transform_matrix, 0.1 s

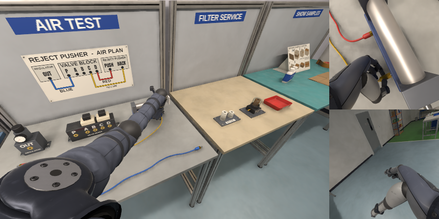R 382 -404 523, 80 -16 -57, -19 -98 0, 96, tips 15 -12 123, 21 106 124, 4 106 125, -13 107 122, -28 104 102. L 666 503 37, 62 -1 -78, 72 -39 58, 2, tips 17 -34 106, 18 -58 108, 7 -45 63, -10 -43 56, -22 -42 51. Base. Head 37 38. Camera 117 49 646, 63 47 -62, 60 -80 0
right matrix: 0.562 -0.192 0.805 0.382 -0.112 -0.981 -0.156 -0.404 0.820 -0.003 -0.573 0.523; gripper: 0.096; thumb: 0.015 -0.012 0.123; index: 0.021 0.106 0.124; middle: 0.004 0.106 0.125; ring: -0.013 0.107 0.122; little: -0.028 0.104 0.102
left matrix: 0.313 0.717 0.623 0.666 0.920 -0.392 -0.010 0.503 0.237 0.576 -0.783 0.037; gripper: 0.002; thumb: 0.017 -0.034 0.106; index: 0.018 -0.058 0.108; middle: 0.007 -0.045 0.063; ring: -0.010 -0.043 0.056; little: -0.022 -0.042 0.051
base: 0.000 0.000 0.000
head: 0.647 0.668

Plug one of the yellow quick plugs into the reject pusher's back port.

right matrix: 0.563 -0.192 0.804 0.383 -0.111 -0.981 -0.157 -0.401 0.819 -0.001 -0.574 0.523
left matrix: 0.310 0.716 0.625 0.671 0.920 -0.392 -0.007 0.514 0.240 0.577 -0.781 0.038; gripper: 0.000; thumb: 0.021 -0.051 0.096; index: 0.023 -0.040 0.095; ring: -0.011 -0.043 0.056; little: -0.021 -0.041 0.051
